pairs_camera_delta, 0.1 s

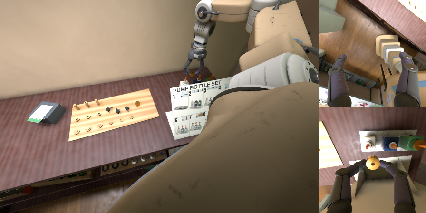R 187 -192 705, -1 60 80, 99 -7 7, 25, tips 0 -21 145, 0 21 146. L -462 176 104, 0 60 80, 67 -60 44, 126, tips 0 75 146, 0 -74 147. Base. Head -48 53. Camera 1469, 0 -60 -80

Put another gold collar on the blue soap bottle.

R: position x=+40 y=-10 z=+16 rotation rx=+0.5 ry=-1.8 rz=-3.1 grip=-15 thumb thumb_x=+0 thumb_y=+21 thumb_z=-9 index index_x=+0 index_y=-31 index_z=-14 | L: position x=+0 y=+0 z=+0 rotation rx=+0.0 ry=+0.1 rz=+0.0 | base forward=+0 left=+0 turn_left=+0.0
